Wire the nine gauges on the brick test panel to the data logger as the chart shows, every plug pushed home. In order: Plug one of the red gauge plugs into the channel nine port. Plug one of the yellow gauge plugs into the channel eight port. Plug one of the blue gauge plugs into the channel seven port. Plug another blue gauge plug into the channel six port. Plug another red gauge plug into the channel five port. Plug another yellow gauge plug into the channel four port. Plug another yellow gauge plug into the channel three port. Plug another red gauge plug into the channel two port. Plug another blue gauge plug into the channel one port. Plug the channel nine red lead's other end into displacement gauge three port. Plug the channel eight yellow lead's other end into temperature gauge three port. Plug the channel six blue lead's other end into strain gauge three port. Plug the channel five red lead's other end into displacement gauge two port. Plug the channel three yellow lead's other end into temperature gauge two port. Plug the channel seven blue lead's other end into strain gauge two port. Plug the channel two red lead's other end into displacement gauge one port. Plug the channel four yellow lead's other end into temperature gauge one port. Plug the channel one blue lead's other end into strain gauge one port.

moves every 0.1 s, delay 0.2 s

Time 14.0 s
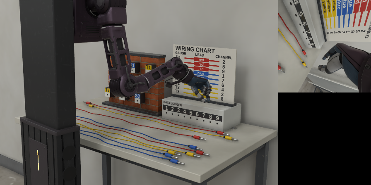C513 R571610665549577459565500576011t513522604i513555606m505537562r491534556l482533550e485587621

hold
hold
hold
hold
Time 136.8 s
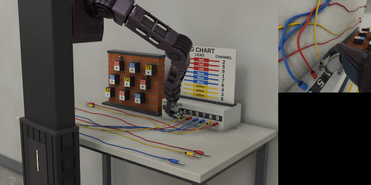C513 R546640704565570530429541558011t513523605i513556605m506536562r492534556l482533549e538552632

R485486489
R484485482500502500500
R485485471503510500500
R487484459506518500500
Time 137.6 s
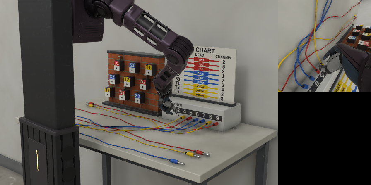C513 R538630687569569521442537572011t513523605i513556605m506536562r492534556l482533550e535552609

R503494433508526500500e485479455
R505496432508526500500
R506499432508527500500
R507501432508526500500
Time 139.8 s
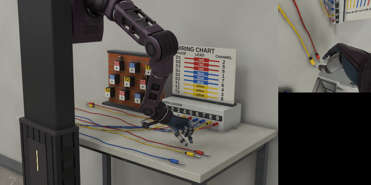C513 R547637608550577459564499577011t513523605i513556605m506536562r492534556l482533550e519544575

R502509499e501504504
R505517497499499501500
R505522497
R503520498
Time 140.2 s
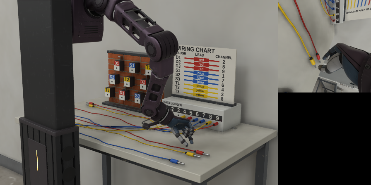C513 R547639607550577459564499577011t513523605i513556605m506536562r492534556l482533550e519544576

R501517499
R500512500
R499507501
hold
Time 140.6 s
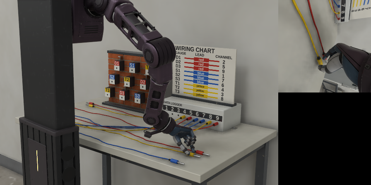C513 R549647606549577459564500577011t513523605i513556605m506536562r492534556l482533550e517550578

R500500501
Rt500505500i500496500
hold
Rt500505500i500495500
Rt500505500i501495500
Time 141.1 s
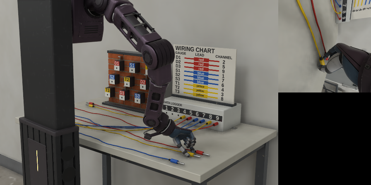C513 R549648606549577459564500577010t513523605i513555605m506536562r492534556l482533550e517551579

Rt500505500i501495500
Rt500503499i500497499
Rt501508497i501492497m500501499r500500498l500500499
Rt501513495i502487495m500500497l500500498
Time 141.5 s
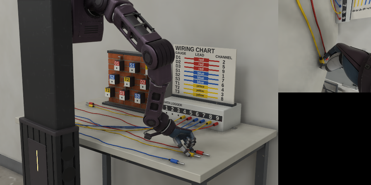C513 R549648606549577459564500577003t513528605i513551606m506536562r492534556l482533550e517551579

Rr500500497l501500498
Rt501513495i502487495m500500497l501500498
Rm500500497r500500498l501501498
Rr500500498
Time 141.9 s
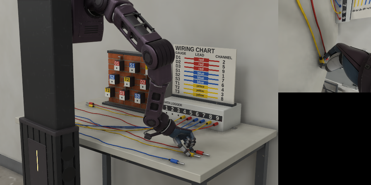C513 R549648606549577459564500577001t513529604i513550605m506536559r492534553l482533548e517551579

Rm500500497r500500498l500500498
hold
R500497502t502514495i502487495m500500497r500500498l500500498
R499491503
R498484507499495500500
R495478514497487500500m500501499r500501498l500501499
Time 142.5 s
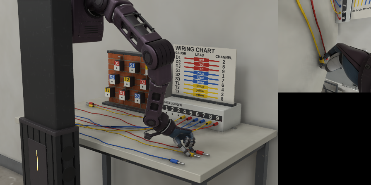C513 R549648606549577459564500577002t513529604i513550605m506537555r492533550l482534545e517551579

R492476526495480500500
R489477539494477499500
R487481551494476499500
R486485559494476500500
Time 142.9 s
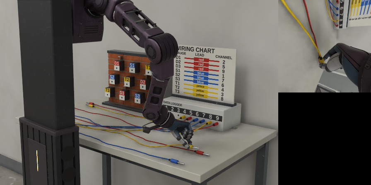C513 R547640612555575464552503585002t513529604i513550605m506537553r492534548l482535544e519546577

R485490565494477500500
R485494567494477500500r500501499l500500499
R486497568494477500500e507520524
R487499568494476500500e509520529
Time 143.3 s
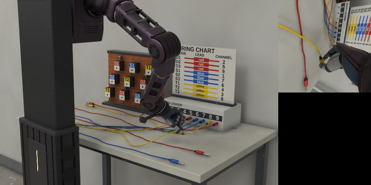C513 R542634633565572477523511597002t513529604i513550605m506537553r492534548l482535543e522547580

R488501568494476500500e510520534
R490503568494476500500e510519538
R492505568494477500500e511517543
R494507568494477500500e512515548
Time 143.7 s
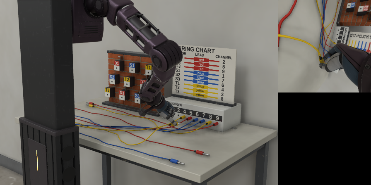C513 R536634659570571492493519598002t513529604i513550605m506537553r492535547l482535543e524555591

R496508565494476500500e514509550
R499508558494476500500e515503549
R503509548494477500500e516495545
R505509538494477500500
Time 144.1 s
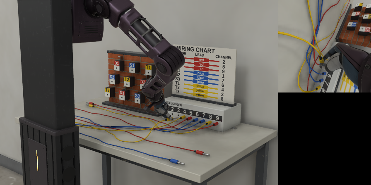C513 R533636685571570508463527589002t513529604i513550605m506537553r492535547l482535543e528561609

R507508528494477500500
R508506519494477500500
R507503512495481500500
hold
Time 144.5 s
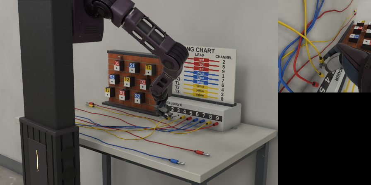C513 R535640702566571524438533571002t513529604i513550605m506537553r492535547l482535543e533558626

R500500501499497501500
hold
hold
hold
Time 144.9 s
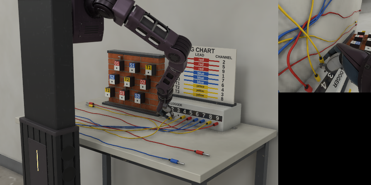C513 R537641705562572532427536558002t513529604i513550605m506537553r492535547l482535543e537553632

hold
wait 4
R501499502
R503499504500500499500
R504499505
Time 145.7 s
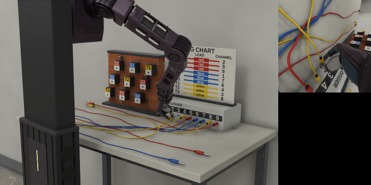C513 R536641705561572532427536559002t513529604i513550605m506537553r492535547l482535543e537553632

R503499505500501499500
R503499505
R503499505
R503499505
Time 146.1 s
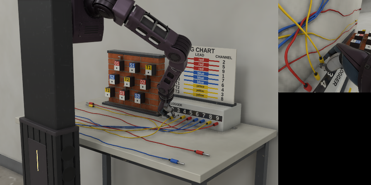C513 R538641707562572531428537559002t513529604i513550605m506537553r492535547l482535543e537553634

R503499506
R503499505
hold
hold
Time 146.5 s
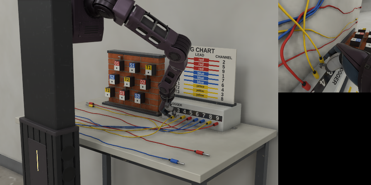C513 R540640709562572531428537559002t513529604i513550605m506537553r492535547l482535543e537553636

hold
R501500502t503516494i503484493r499501500
R503500504t504524490i505476489
R504500506t504525489i505476488
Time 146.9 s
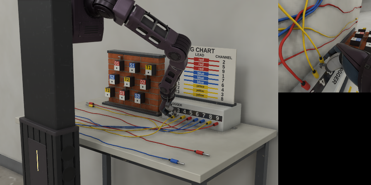C513 R540640709562572531428537559002t513529604i513550605m506537553r492535547l482535543e537552637

R505499506
R505499506
R506499507
hold
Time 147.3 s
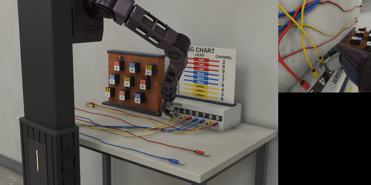C513 R541640711562572531428537559001t514529604i513549605m506537553r491536547l482535543e537552639

hold
hold
R500499500t501519492i503482492
R497499499t500507498i501493498
R497500498t500499500i498501500
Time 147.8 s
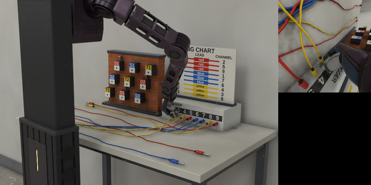C513 R542640712562572531428537559001t514529604i513549605m506537553r491536547l482535543e537552640

Rt500496500i494502499
Ri498503499
R497500499
R494500496
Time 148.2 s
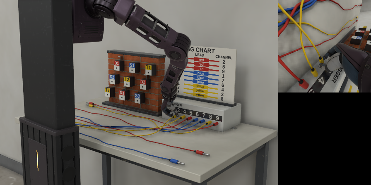C513 R542640711562572531428537559005t514527604i514552605m506537553r491536547l482535543e537552639

R491500492501499500500t499498500m500499503r500499503l500499503
R489500489m500500505
R489501488l500499502
R492501492i499500501m499500502r500500502l500500501
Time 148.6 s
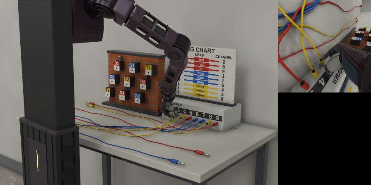C513 R540641710562572532428536559008t514525604i513554605m506537554r491536548l482535543e537553637

Rm499500502l500500501
Rt499500500r500500502
Rt499504500i501494500m500500505r500499505l501499504
Rm500500504l501499504
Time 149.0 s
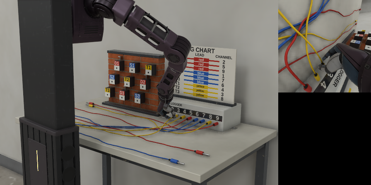C513 R538641706562571532428536559009t514524604i513555605m505537558r491535551l481534546e536554633

Ri501494500
Rt500503501i501494500
Rt500503501i501494500
Rt500504500i501494499
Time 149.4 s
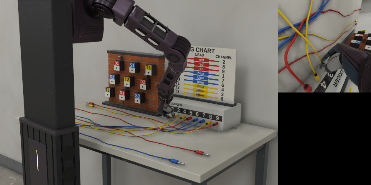C513 R538641706562571532428536559003t513528604i513549606m505537562r491534555l482533550e536554633

Rt500506499i500498499
Rt500507498i501493498
Rt501514495i502485494m500500498r500500498l500500498
Rt502520492i504478490m500500497l501500498
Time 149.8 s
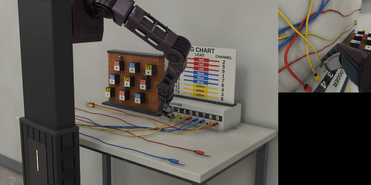C513 R538641707562571532428536559000t513530605i514545606m505537562r491534556l482533550e536554633

Rt502521491i504478489r500500497
R502499503i504479490m500500497l501501498
R504499506r500500498
R506499508m500500497r500500498l500500498
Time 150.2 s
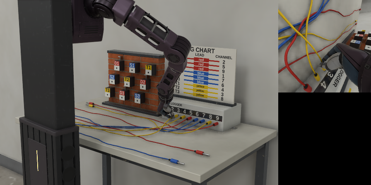C513 R538641706562571532428536559000t513531605i514544606m505537560r491534554l482533548e536554633

R507499509r500500498l500500498
R509500510
R511499512m500500498r500500498l500500498
R512499513
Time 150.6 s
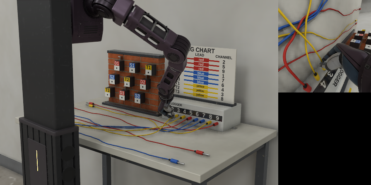C513 R538641707562572532428536559000t514531604i514544606m505537557r491534551l482533546e537553635

R510500512
Rm500500498r500501498l500501499
R507499508
hold
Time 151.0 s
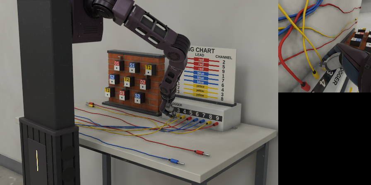C513 R540641710562572532428536559000t515532604i514545606m505537555r491534549l482533544e537553638

hold
R502499502t500517493i503481491m500501500r500501500
R497499498t498507497i501492496m500500503r500500502l500500501
R497500498t498495500i499506499m500500505r500499503l501499505
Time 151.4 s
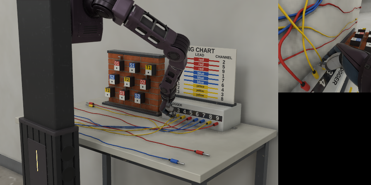C513 R540641710562572532428536559000t515532604i514545606m505537553r492535548l482534543e537553638

R497500499t498491500i499510499m500498507r500499507l500499504
R497499499t498490500i498511499m500498504
Rt499493500i499508500m500499503l500500501
Rt500498500i500503500m500500502l500500501
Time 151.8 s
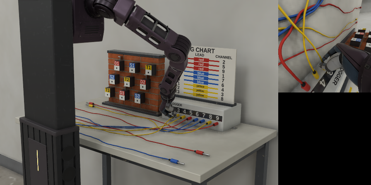C513 R540641709562571532428536559002t513528604i514549605m505537558r492534552l482533547e537553636

hold
Ri500499500m500501501l500500501
R498498500m500501501l501500501
R495495499
R492492497l500500501
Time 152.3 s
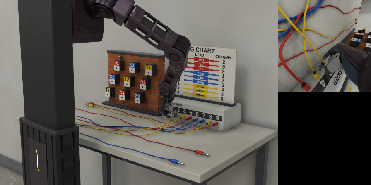C513 R540641709562571532428536559011t513522604i513557605m505536562r492534555l482533548e537553636

R490489495l500500501
R488487491
R487485486
R488484475501505500500
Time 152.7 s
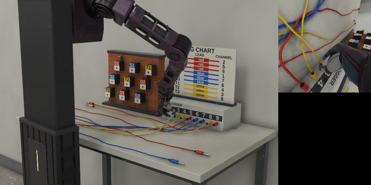C513 R537638708562571532428536559011t513522604i513556605m505536562r492534555l482533549e538552634

R491484464504514500500
R497485451506522500500e489504443
R503485440507526500500
R508487434507527500500
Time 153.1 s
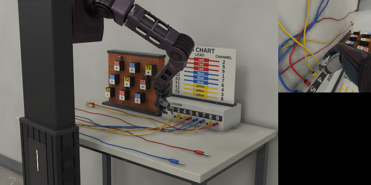C513 R533632699564571529432535565011t513522604i513556605m505536562r492534555l482533550e538552622

R512490431507527500500
R514492431507526500500
R516495431507526500500
R518497431507527500500
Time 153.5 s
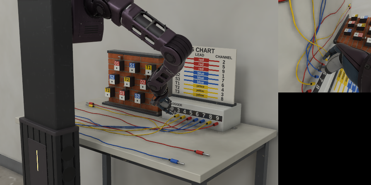C513 R537627674570570512458527587011t513522604i513556605m505536562r492534555l482533550e533550599

R519500432507527500500
R520502433506526499500e494477478
R520505435506526500500
R520508439507526500500
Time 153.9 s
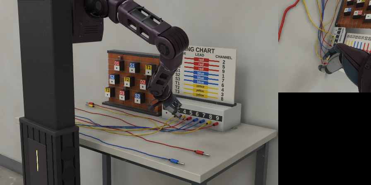C513 R544626647571570494491518598011t513522604i513556605m505536562r492534555l482533550e528541583

R518511446507527500500
R515514456507527500500
R512516467506527500500
R509517478506526500500
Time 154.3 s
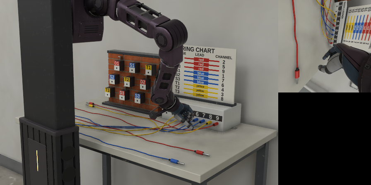C513 R552629623565572477524509597011t513522604i513556605m505536562r492534555l482533550e526536578

R505516489506526500500
R502512496505521501500
R500506500503512501500
R500501501501504500500
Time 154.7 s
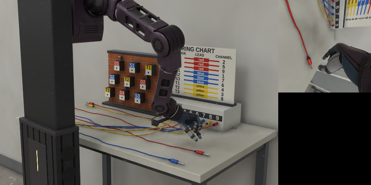C513 R556635613554575462556501583011t513522604i513556605m505536562r492534555l482533550e524541578

hold
hold
hold
hold
